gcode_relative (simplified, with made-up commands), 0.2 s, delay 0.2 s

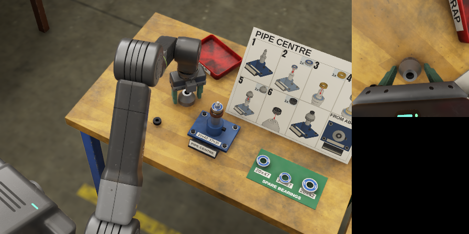R 652 73 18, 0 0 -100, 68 -74 0, 74. Base. Camera -270 -323 1266, 54 25 -81, 44 -90 1

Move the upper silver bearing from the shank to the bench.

G91 G1 X-1.7 Y-2.9 Z36.6 A0.0 B0.0 C0.0 S52.5
